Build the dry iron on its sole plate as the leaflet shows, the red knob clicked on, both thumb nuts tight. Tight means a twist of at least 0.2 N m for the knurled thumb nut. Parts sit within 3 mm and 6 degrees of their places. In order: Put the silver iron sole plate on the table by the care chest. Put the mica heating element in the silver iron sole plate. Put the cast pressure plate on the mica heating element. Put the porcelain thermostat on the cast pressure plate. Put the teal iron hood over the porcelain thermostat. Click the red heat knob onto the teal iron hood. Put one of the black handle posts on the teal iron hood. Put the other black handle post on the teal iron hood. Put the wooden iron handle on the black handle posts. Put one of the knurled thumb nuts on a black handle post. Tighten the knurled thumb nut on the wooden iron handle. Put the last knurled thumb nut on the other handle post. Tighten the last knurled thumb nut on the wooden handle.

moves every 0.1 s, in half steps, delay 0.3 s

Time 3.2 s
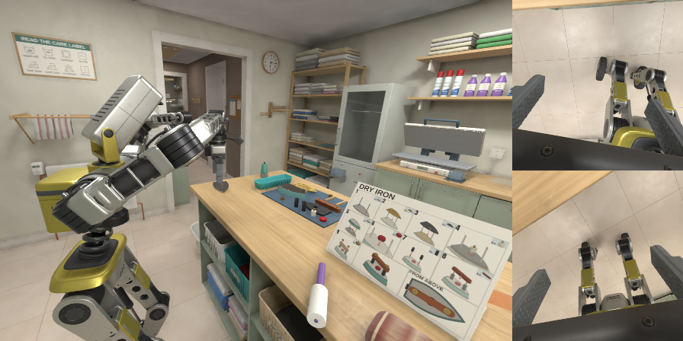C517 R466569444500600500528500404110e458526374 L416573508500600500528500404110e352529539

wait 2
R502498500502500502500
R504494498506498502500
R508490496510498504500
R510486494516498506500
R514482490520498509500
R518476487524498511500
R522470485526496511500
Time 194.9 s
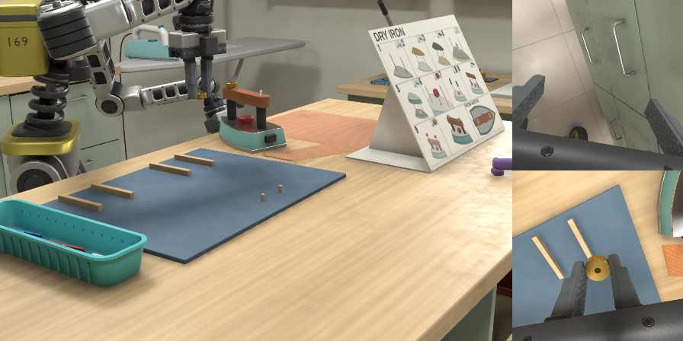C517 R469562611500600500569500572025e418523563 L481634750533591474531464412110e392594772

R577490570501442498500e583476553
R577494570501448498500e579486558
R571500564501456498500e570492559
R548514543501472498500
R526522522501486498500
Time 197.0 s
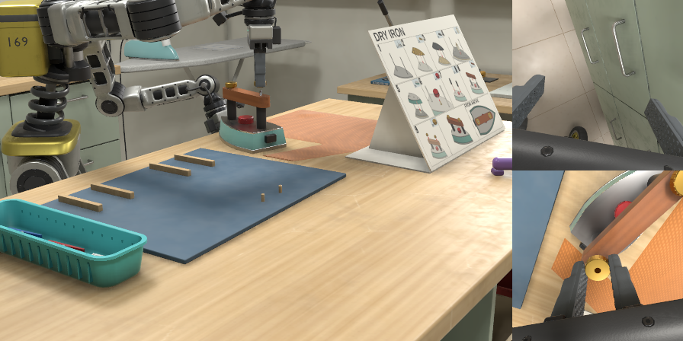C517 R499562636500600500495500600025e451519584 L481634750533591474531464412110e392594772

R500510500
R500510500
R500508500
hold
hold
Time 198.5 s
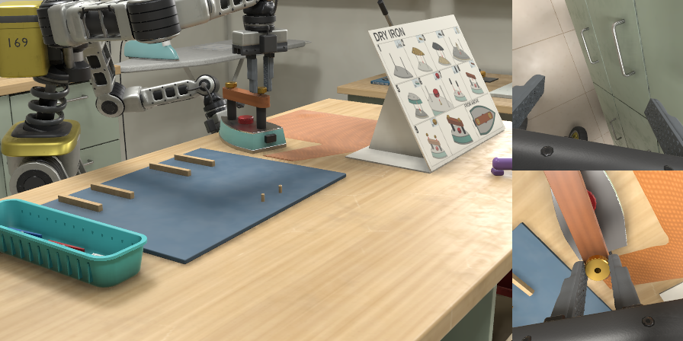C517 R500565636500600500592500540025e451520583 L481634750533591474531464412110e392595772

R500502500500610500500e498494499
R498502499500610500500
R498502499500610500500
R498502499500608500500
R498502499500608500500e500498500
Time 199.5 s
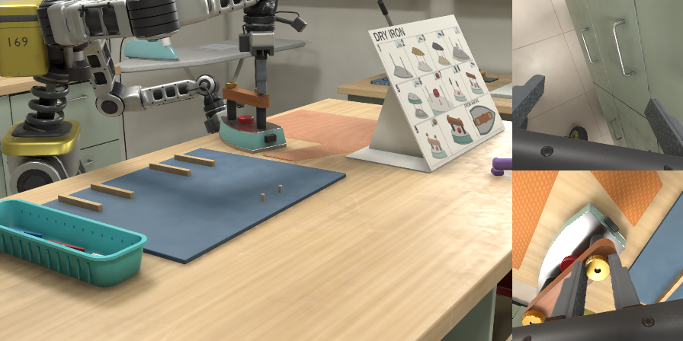C517 R500565636500600500498500400025e451519583 L481634750533591474531464412110e392594772

R498502499500608500500
R500502500500610500500
R500502500500610500500e498492499
R500502500500610500500
R500502500500610500500
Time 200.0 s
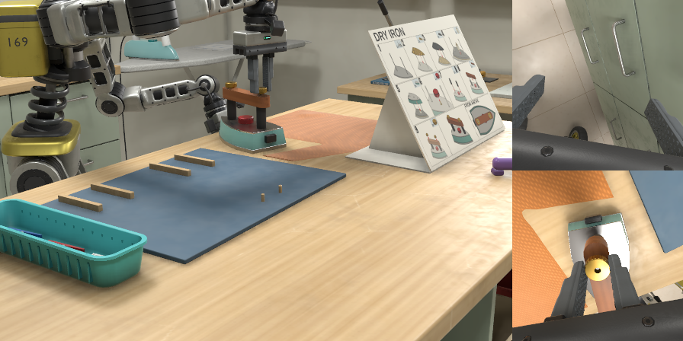C517 R500565636500600500415500448025e451518583 L481634750533591474531464412110e392594772

R500502500500602500500
R500502500500564500500
R500502500500524500500
hold
hold
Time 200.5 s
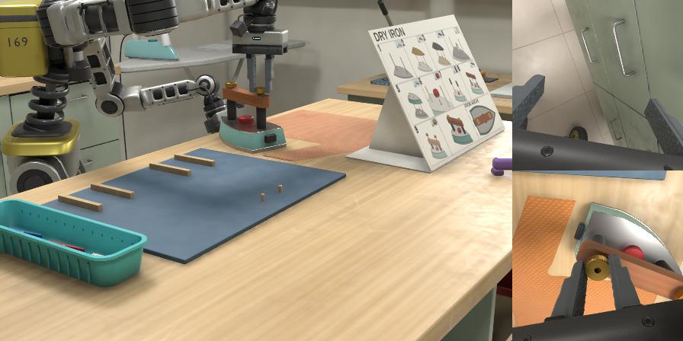C517 R500565636500600500408500539025e451517583 L481634750533591474531464412110e392594772

R500502500500500500511
hold
R500500500500492500500
R500500500500452500500
R500500500500412500500e500500500
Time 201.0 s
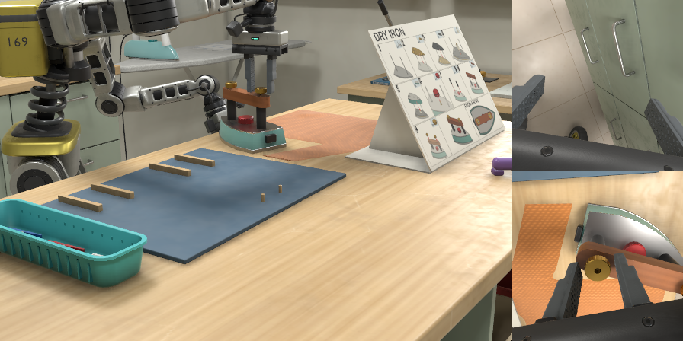C517 R500566636500600500410500543036e451517583 L481634750533591474531464412110e392594772

R500500500500392500500
R500498500500386500500
R500500500500386500500e500500500
R500500500500386500500
R500498500500386500500
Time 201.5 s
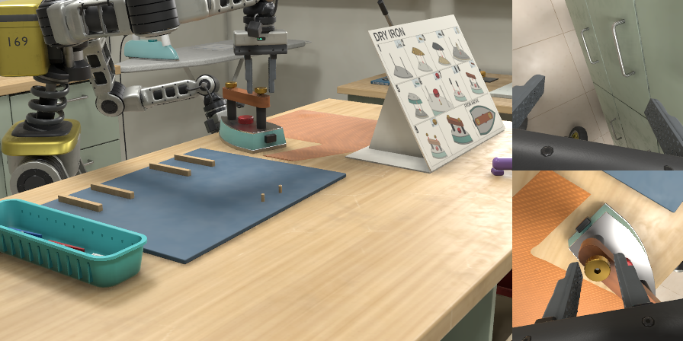C517 R500566636500600500402500481036e451517583 L481634750533591474531464412110e392594772

R500500500500386500500
R500500500500388500500e500500500
R500500500500388500500
R500500500500386500500
R500502500500386500500
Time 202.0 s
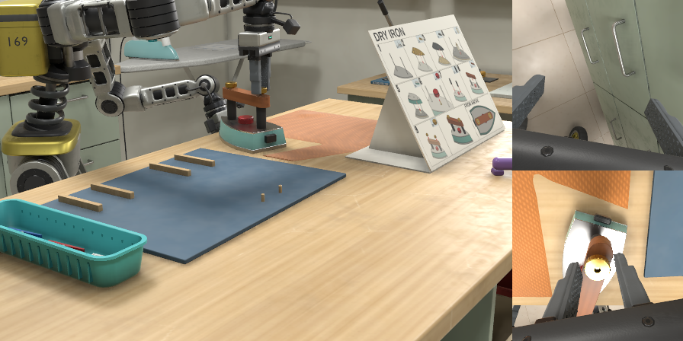C517 R500565636500600500467500406036e451519583 L481634750533591474531464412110e392594772

R500500500500386500500e500502500
R500498500500386500500
R500500500500388500500
R500500500500388500500e500500500
R500500500500386500500
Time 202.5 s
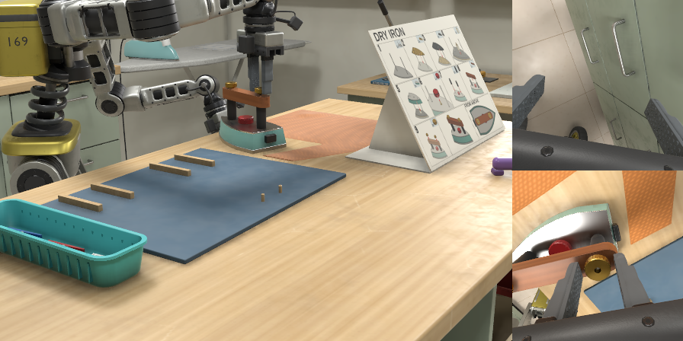C517 R500565636500600500564500424036e451519583 L481634750533591474531464412110e392594772

R500498500500386500500
R500502500498386499500
R502500501500386500500e500500500
R500500500500386500500
R500500500500388500500
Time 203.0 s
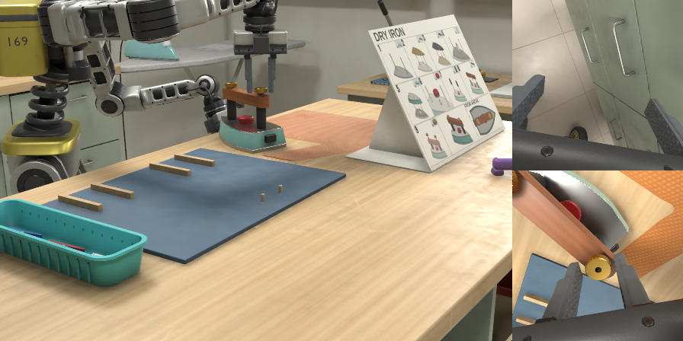C517 R500565636500600500599500516036e451520583 L481634750533591474531464412110e392594772

R500500500500388500500e500502500
R500500500501386498500
R500500500501386498500
R500500500500386500500e500500500
R500500500500386500500
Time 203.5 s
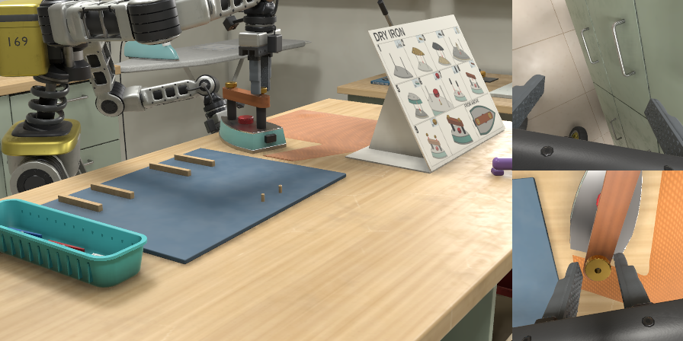C517 R500565636500600500536500593036e451521584 L481634750533591474531464412110e392594772

R500498500500394500500
R500500500500434500500
R500500500500474500500
hold
hold
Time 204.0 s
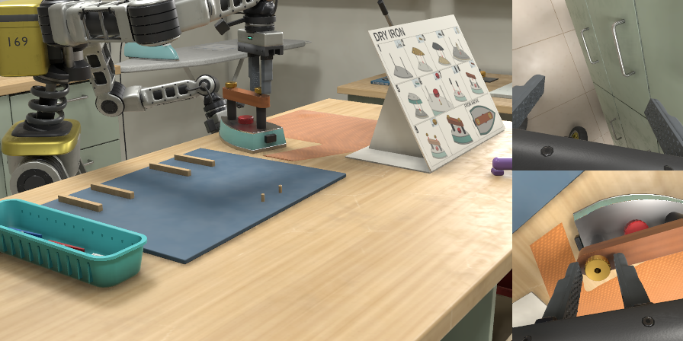C517 R500565636500600500442500582036e451521583 L481634750533591474531464412110e392594772

R500500500500502500464
hold
hold
hold
R500500500500508500500
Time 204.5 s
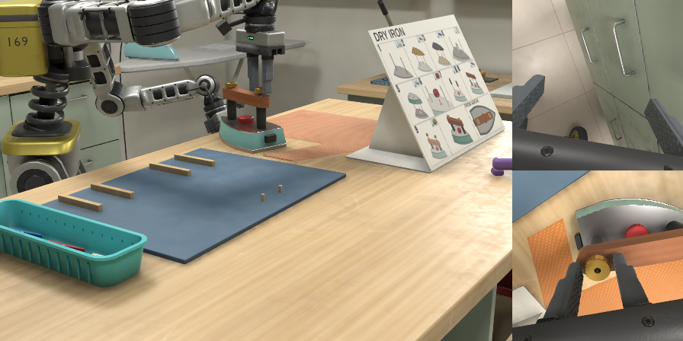C517 R500565636500600500439500579024e451522583 L481634750533591474531464412110e392594772

R500500500500546500500e498490499
R500500500500588500500
R500500500500608500500
R500500500500612500500
R500500500500614500500
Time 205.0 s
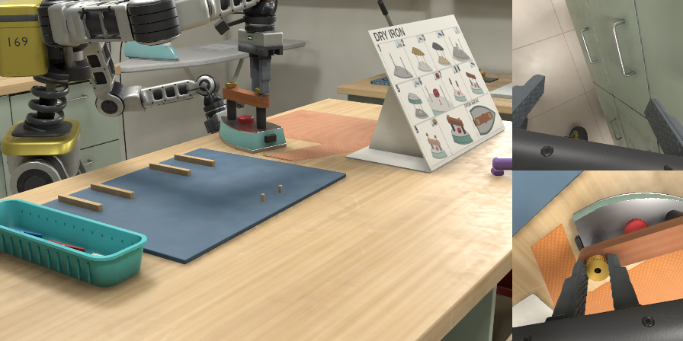C517 R500565636500600500458500591023e451521583 L481634750533591474531464412110e392594772

R500500500500614500500e500496500
R500500500500614500500
R500500500500614500500
R500500500500614500500e498492499
R500500500500614500500
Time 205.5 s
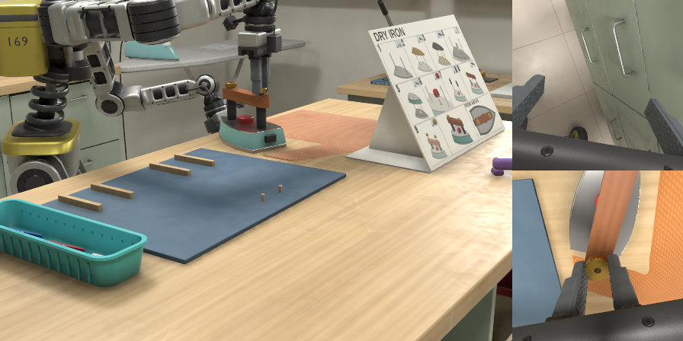C517 R500565636500600500556500583023e451521583 L481634750533591474531464412110e392594772

R500500500500614500500
R501500498500614500500
R500500500500614500500
R498500499500614500500e498492499
R498500499500614500500
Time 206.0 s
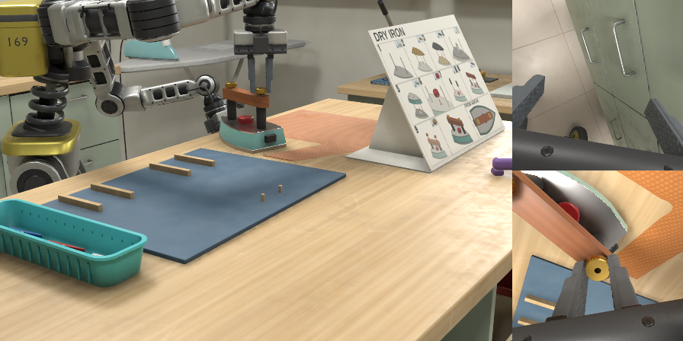C517 R500565636500600500600500493023e451520583 L481634750533591474531464412110e392594772

R498500499500614500500
R498500499500612500500
R498500499500612500500
R498500499500614500500e498492499
R498500499502614501500
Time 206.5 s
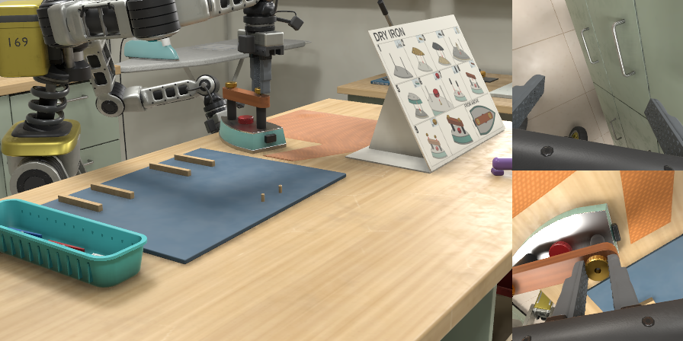C517 R500565636500600500545500411023e451519583 L481634750533591474531464412110e392594772

R498500499500614500500
R498500499500614500500
R498500499500614500500e498492499
R498500499500614500500
R499500502500614500500
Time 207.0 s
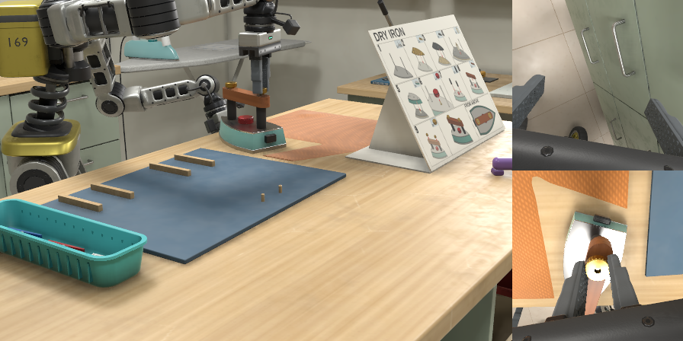C517 R500565636500600500446500416023e451518583 L481634750533591474531464412110e392594772

R499500502500614500500
R499500502500614500500
R500500500500606500500e498494499
R500500500500566500500
R500500500500526500500
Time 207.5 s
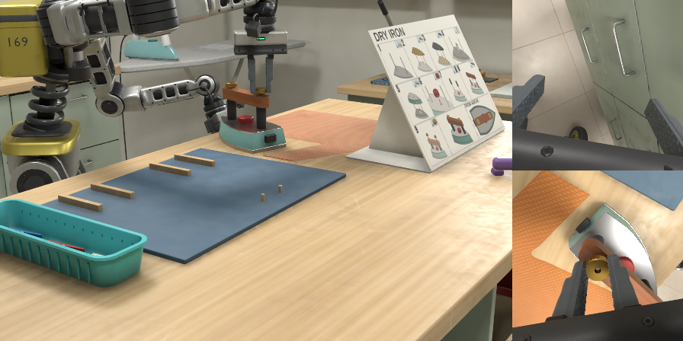C517 R500565636500600500400500504023e451517583 L481634750533591474531464412110e392594772

hold
hold
R500500500500500500513
hold
hold
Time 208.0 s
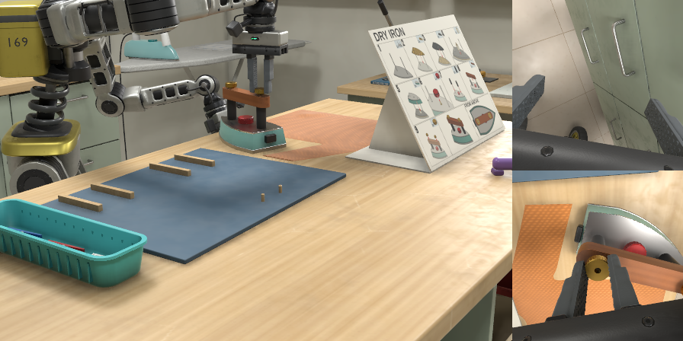C517 R500565636500600500410500544023e451517583 L481634750533591474531464412110e392594772

hold
R500500500500492500500
R500500500500454500500
R500500500500412500500
R500500500500390500500
R500500500500386500500e500500500
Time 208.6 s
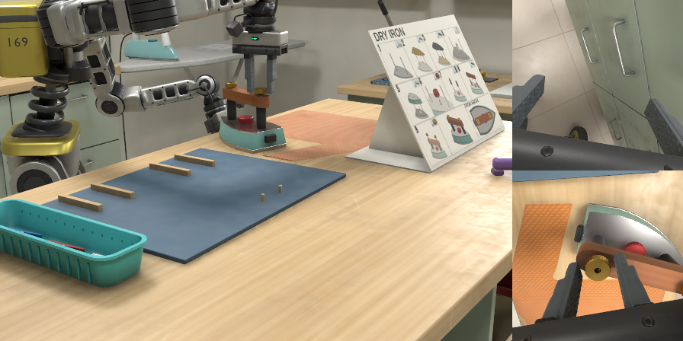C517 R500565636500600500409500542036e451517583 L481634750533591474531464412110e392594772

R500500500500386500500
R500500500500386500500
R500502500500386500500
R500500500500386500500e500500500
R500500500500386500500
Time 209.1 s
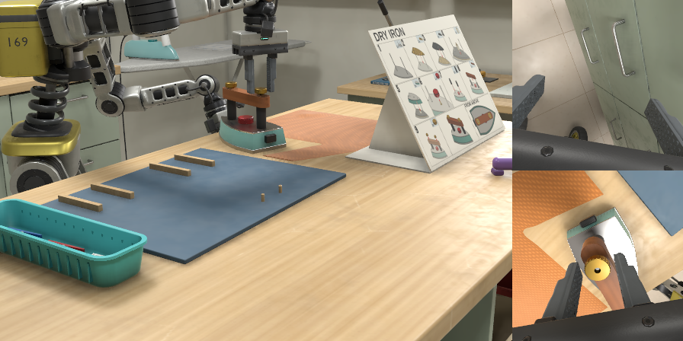C517 R500565636500600500412500452036e451518583 L481634750533591474531464412110e392594772

R500500500500386500500
R500500500500388500500
R500500500500388500500e500500500
R500500500500386500500
R500500500500386500500
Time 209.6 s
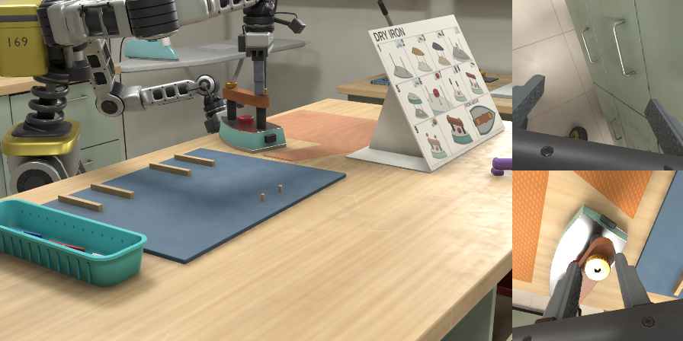C517 R500566636500600500497500400036e451519583 L481634750533591474531464412110e392594772

R500500500500386500500e500500500
R500500500500386500500
R500500500500386500500
R500500500500386500500
R500500500500386500500e500500500
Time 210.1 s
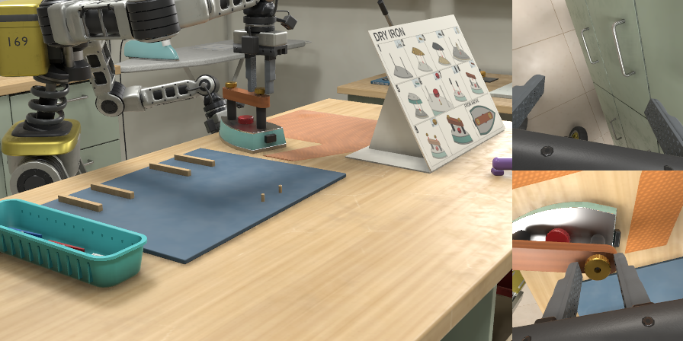C517 R500566636500600500585500447036e451519583 L481634750533591474531464412110e392594772

R500500500500388500500
R500500500501388498500
R500500500501386498500
R500500500500386500500e500500500
R500500500500386500500
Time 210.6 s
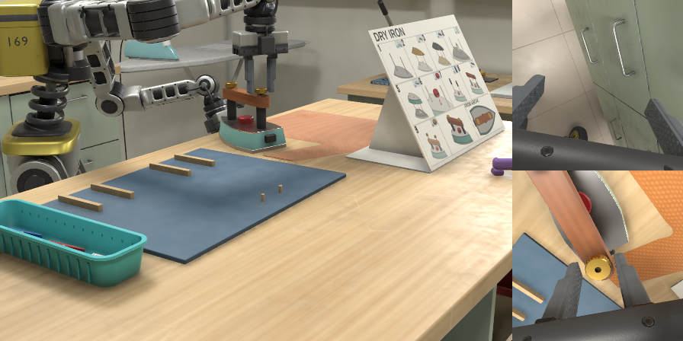C517 R500566636499600500589500546036e451520583 L481634750533591474531464412110e392594772

R500500500500386500500
R500502500500386500500e500502500
R500500500501386498500
R500498500501394498500
R500500500500434500500
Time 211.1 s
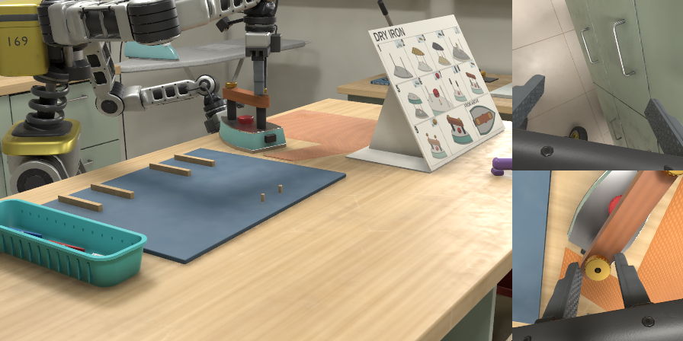C517 R500566636500600500506500600036e451521583 L481634750533591474531464412110e392594772

R500500500500474500500
hold
R500500500
R500500500500502500464
hold
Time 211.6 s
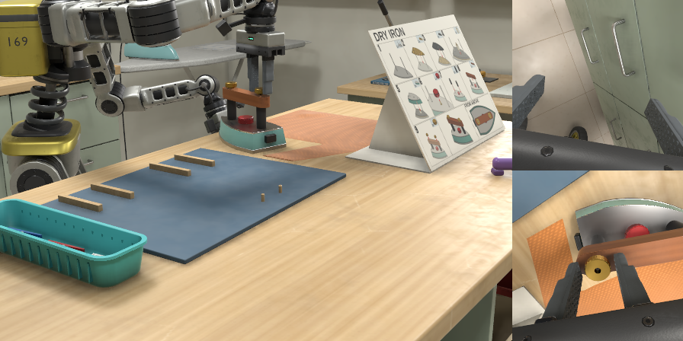C517 R500566636500600500438500579036e451522583 L481634750533591474531464412110e392594772

hold
hold
R500500500500508500500
R500500500500546500500e498490499
R500500500500588500500
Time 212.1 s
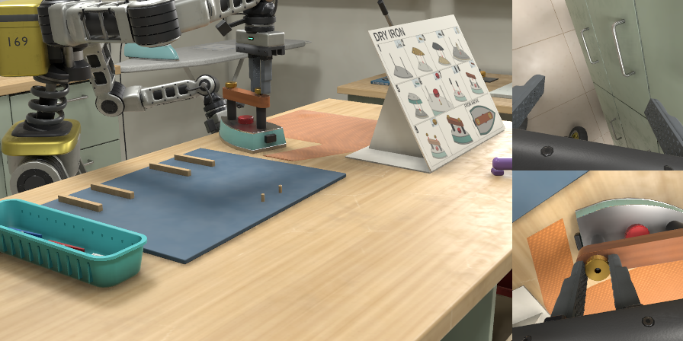C517 R500566636500600500439500579025e451522583 L481634750533591474531464412110e392594772

R500500500500608500500
R500500500500612500500
R500500500499614502500
R500500500499614502500e500496500
R500500500500614500500
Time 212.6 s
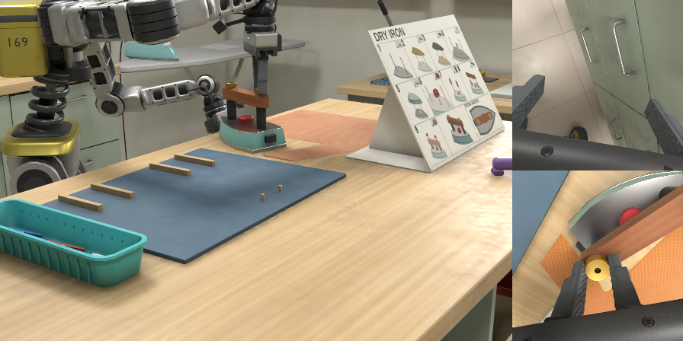C517 R500566636500600500487500599025e451521583 L481634750533591474531464412110e392594772

R500500500500614500500
R500500500500614500500e498492499
R500500500500614500500
R500500500500614500500
R500500500500614500500
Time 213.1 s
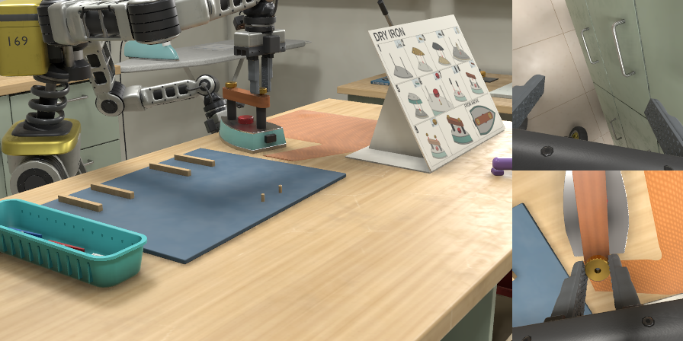C517 R500566636500600500579500562025e451521583 L481634750533591474531464412110e392594772

R500500500500614500500
R500500500500614500500e498492499
R498500499500614500500
R498500499500614500500
R498500499500614500500
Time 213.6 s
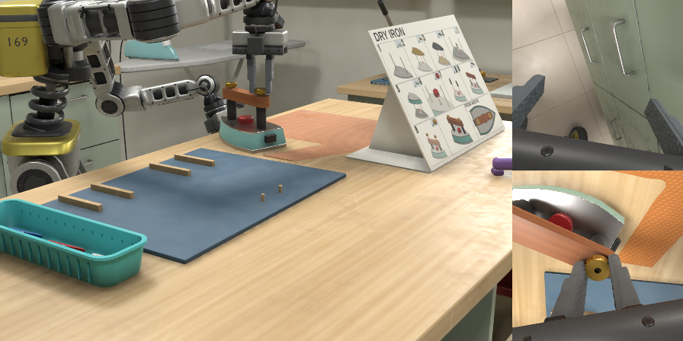C517 R500566636500600500593500463025e451520583 L481634750533591474531464412110e392594772

R498500499500614500500
R498500499500612500500e500496500
R498500499500612500500
R498500499502614501500
R498500499502614501500e498494499
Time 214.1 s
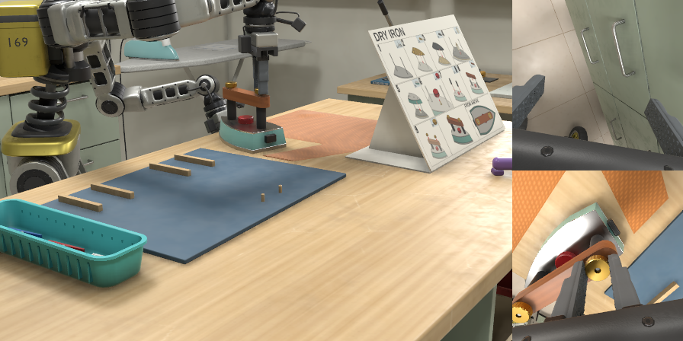C517 R500566636500600500515500401025e451519583 L481634750533591474531464412110e392594772

R498500499500614500500
R500500500500614500500
R500500500500614500500
R500500500500614500500e498492499
R500500500500614500500
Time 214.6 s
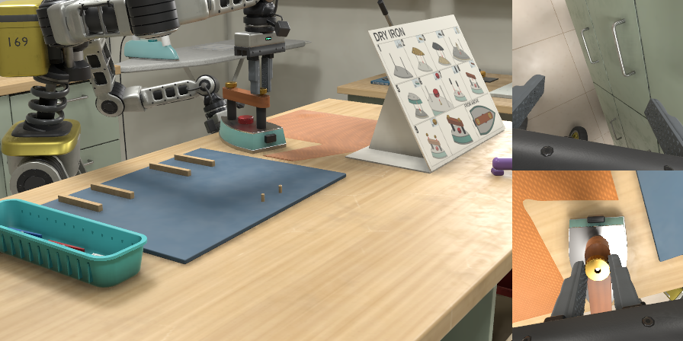C517 R500566636500600500423500437025e451518583 L481634750533591474531464412110e392594772

R500500500500606500500
R500500500500568500500
hold
R500500500500504500500
hold
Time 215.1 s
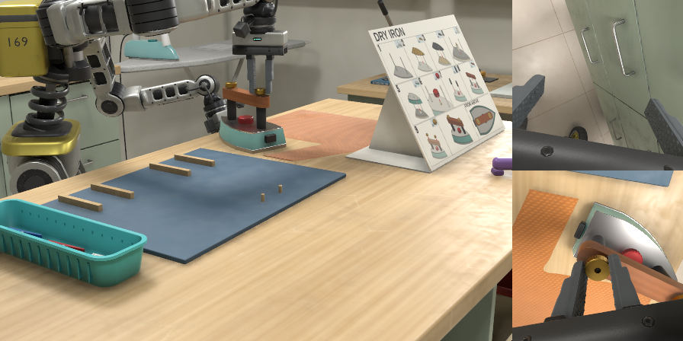C517 R500566636500600500406500533025e451517583 L481634750533591474531464412110e392594772

R500500500500500500511
hold
hold
hold
R500500500500492500500
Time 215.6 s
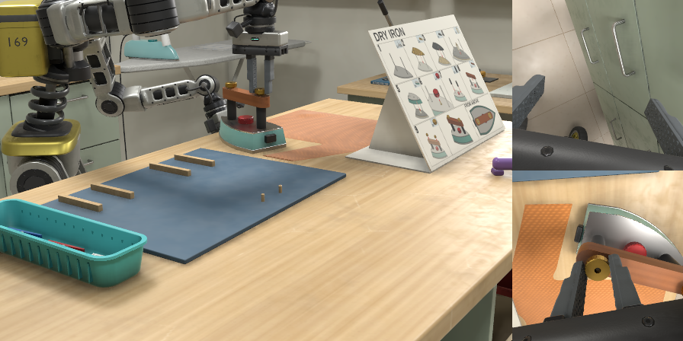C517 R500566636500600500410500543036e451517583 L481634750533591474531464412110e392594772

R500500500500454500500
R500500500500412500500e500498500
R500500500500392500500
R500500500500388500500
R500502500500386500500
